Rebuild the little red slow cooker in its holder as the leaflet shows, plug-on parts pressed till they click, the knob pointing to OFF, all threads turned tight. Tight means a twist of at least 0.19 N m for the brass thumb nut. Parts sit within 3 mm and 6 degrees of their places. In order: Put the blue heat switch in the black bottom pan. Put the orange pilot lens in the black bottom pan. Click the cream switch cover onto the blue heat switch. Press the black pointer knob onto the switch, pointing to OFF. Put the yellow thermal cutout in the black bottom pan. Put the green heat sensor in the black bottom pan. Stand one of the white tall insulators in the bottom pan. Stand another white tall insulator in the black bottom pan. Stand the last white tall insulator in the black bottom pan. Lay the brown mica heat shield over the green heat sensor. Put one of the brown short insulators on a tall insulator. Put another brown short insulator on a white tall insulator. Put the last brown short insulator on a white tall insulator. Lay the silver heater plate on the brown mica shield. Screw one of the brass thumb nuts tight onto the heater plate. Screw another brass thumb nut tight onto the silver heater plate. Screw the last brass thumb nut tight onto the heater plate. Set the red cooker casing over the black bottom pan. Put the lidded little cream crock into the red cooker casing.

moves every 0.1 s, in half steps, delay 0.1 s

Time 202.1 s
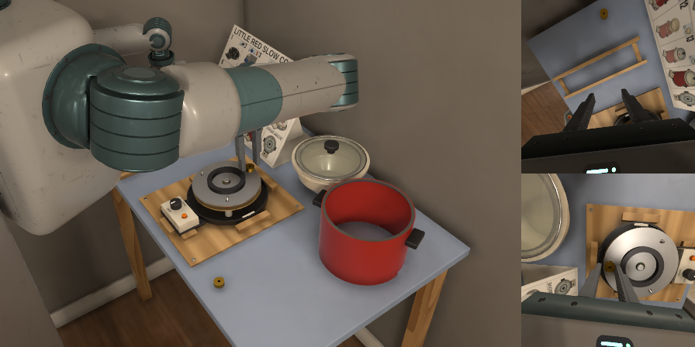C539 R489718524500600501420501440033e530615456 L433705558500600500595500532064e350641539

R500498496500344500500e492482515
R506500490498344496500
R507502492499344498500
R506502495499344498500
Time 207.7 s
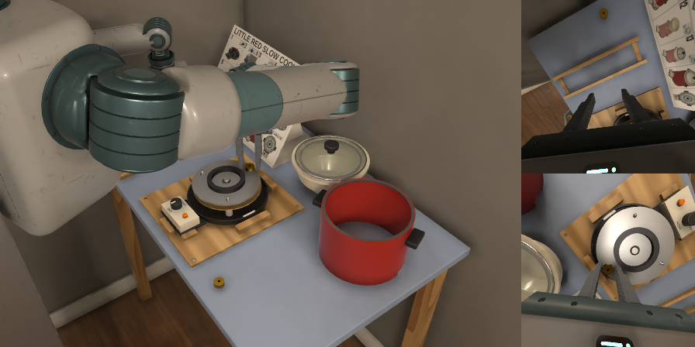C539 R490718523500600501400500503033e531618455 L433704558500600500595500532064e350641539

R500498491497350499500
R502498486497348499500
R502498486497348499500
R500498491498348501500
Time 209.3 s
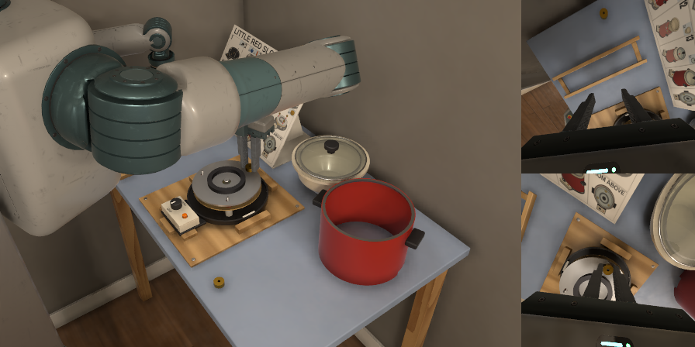C539 R490718523500600500580500441023e530609459 L433704558500600501595500532064e350641539

R499498498500648500500
R499498498500650500500
R499498498502650499500
R497498499503650501500
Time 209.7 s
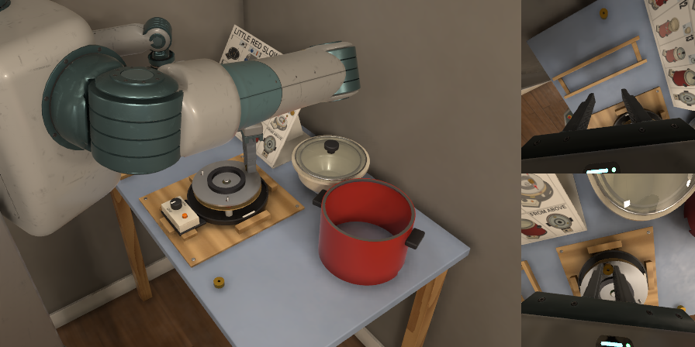C539 R490718523500600500515500401023e530611458 L433704558500600501595500532064e350641539

R498498501503650501500
R498498501503652501500e499516494
R498496501503652501500
R498496501503650501500
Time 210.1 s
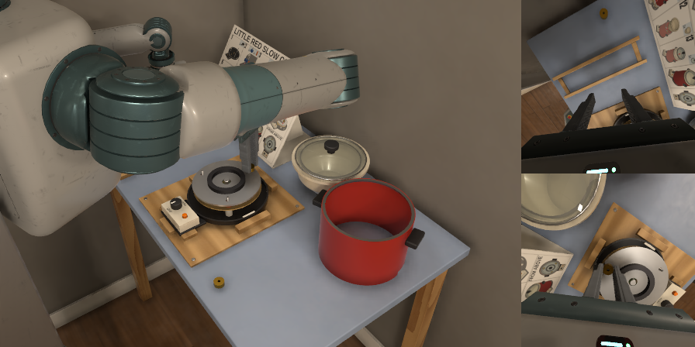C539 R490718522500600500439500421023e530614457 L433704558500600501595500532064e350641539

R498496501502650499500
R500496500502650499500
R500496500502650499500
R500496500503652501500
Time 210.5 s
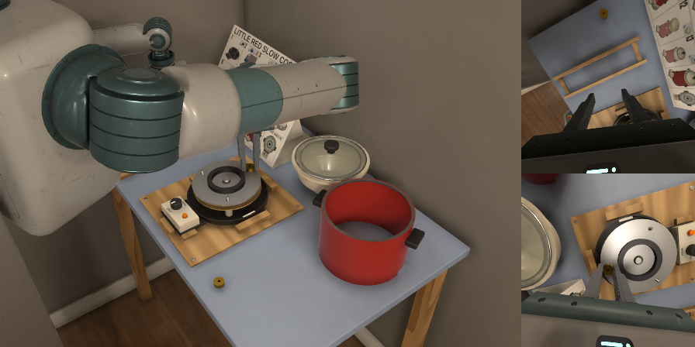C539 R490718522500600500401500489023e530617456 L433704558500600500595500532064e350641539

R500496500503652501500e500522491
R500496500503652501500
R500496500502650499500
R502496499502650499500
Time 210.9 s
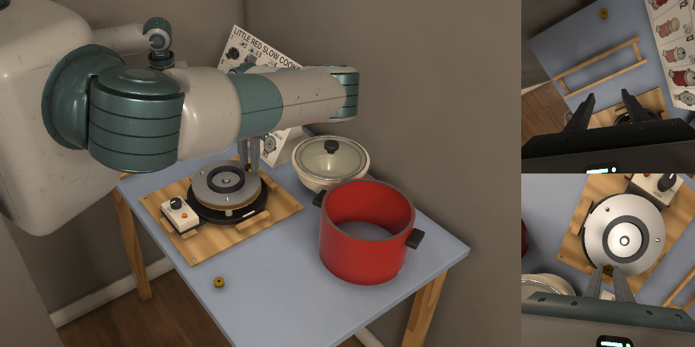C539 R489718523500600500423500564023e530620454 L433704558500600500595500532064e350641539

R502498499502636499500
R502498499500560500500
R502500499500472500510
R502502499500400500506
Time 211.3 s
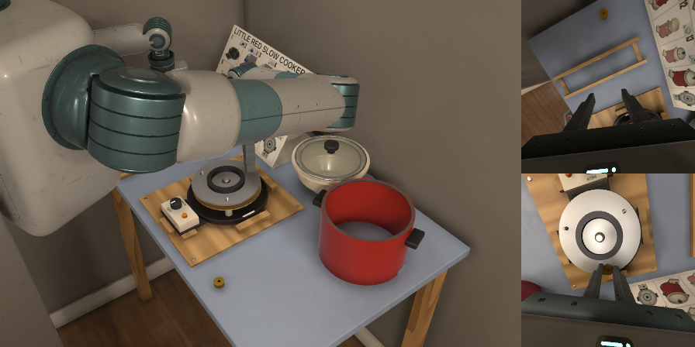C539 R489718523500600500483500599023e530624453 L433704558500600500595500532064e350641539

R501504497500364500500e498474514
R500506496500352500500
R501504497501364502500
R500502496501438502500
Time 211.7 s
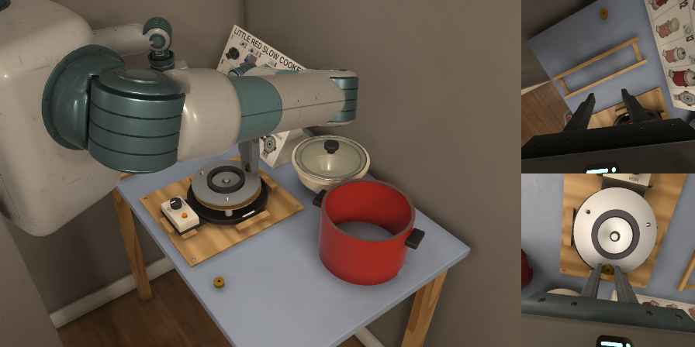C539 R490719523501600500431501572029e530621454 L433704558500600500595500532064e350641539

R501500497501528502490
R501498497500598500500
R499498498500634500500
R499498498500648500500
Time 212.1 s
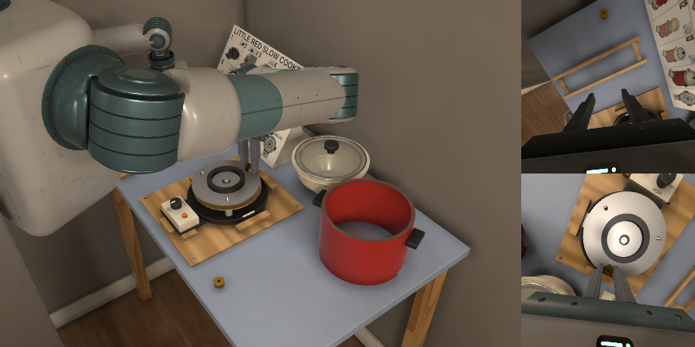C539 R490719523500600500424500565023e530621454 L433704558500600501595500532064e350641539

R499498498502646499500
R499498498502608499500
hold
R499498498500528500500
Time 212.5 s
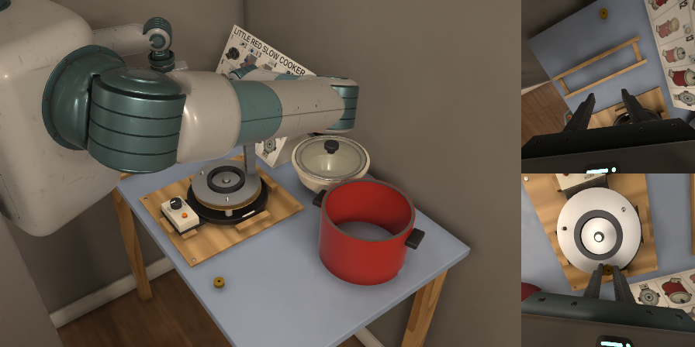C539 R490719523500600500488500599023e530625452 L433704558500600500595500532064e350641539

hold
hold
hold
R499498498500454500510
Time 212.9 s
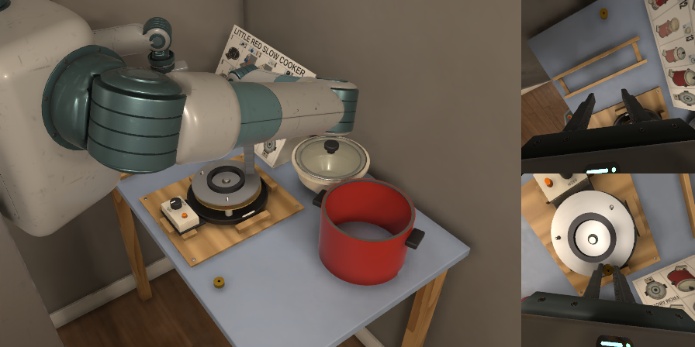C539 R490719523501600500501500600023e530626452 L433704558500600501595500532064e350641539

R499498498500406500506
R501498497500368500500e500472513
R501498497500354500500
R500498496500350500500
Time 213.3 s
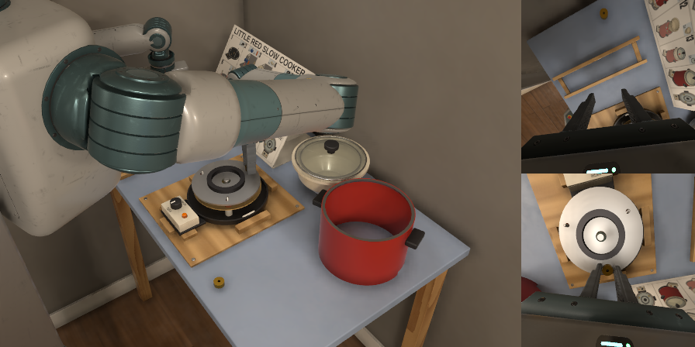C539 R490719523501600500465500594029e530624453 L433704558500600500595500532064e350641539

R500498496500362500500
R501498497500438500500
R501498497500526500487
R501498497501600502500
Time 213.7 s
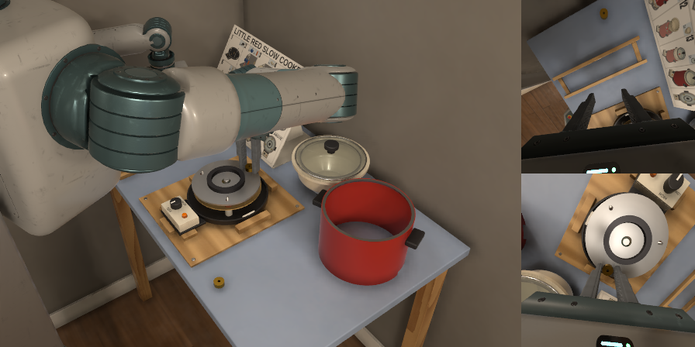C539 R489719523501600500414500551029e530620455 L433704558500600500595500532064e350641539

R498498496501636502500
R498498496501648502500e496524493
R498498496501636502500
R499498498500562500500
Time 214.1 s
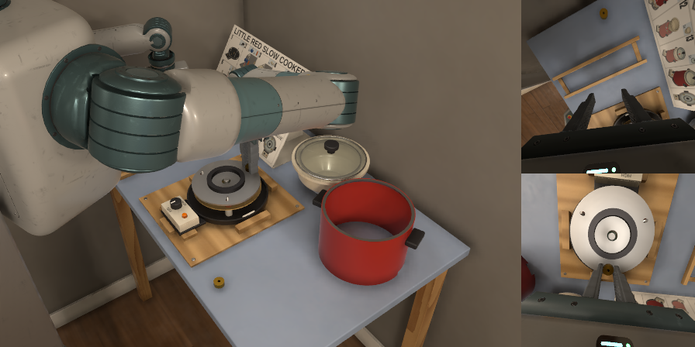C539 R490719523500600500454500589024e530623453 L433704558500600500595500532064e350641539

R499498498500474500510
R499498498500402500505
R501498497500366500500
R501498497500352500500
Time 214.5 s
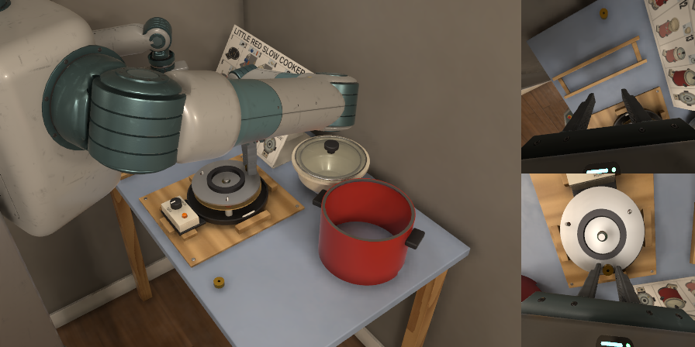C539 R490719523500600500464500593029e530623453 L433704558500600501595500532064e350641539

R501498497500362500500
R501498497500438500500
R500498496500526500487
R501496497501598502500e498512496
